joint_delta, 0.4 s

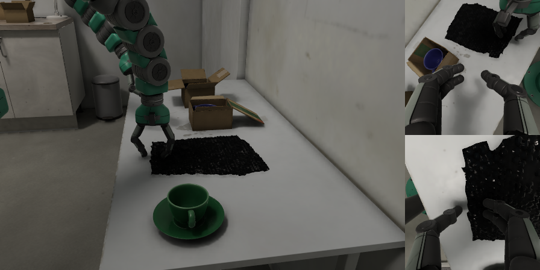R joints -21 19 -14 19 23 15 32, 553 153 20, -3 0 -100, 100 -5 -3, 37, tips 0 -27 145, 12 27 146, -12 27 146. L joints 29 11 27 32 -11 5 -26, 557 348 135, 50 -42 -76, -83 -49 -28, 30, tips 0 24 146, 12 -23 147, -12 -23 147. Camera 564 -649 447, 14 89 -43, 99 -16 1

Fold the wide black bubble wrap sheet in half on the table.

R417478525546540464376500t500500500i500500501m500500500 L500500500500500500500478t500491500i500508500m500508500
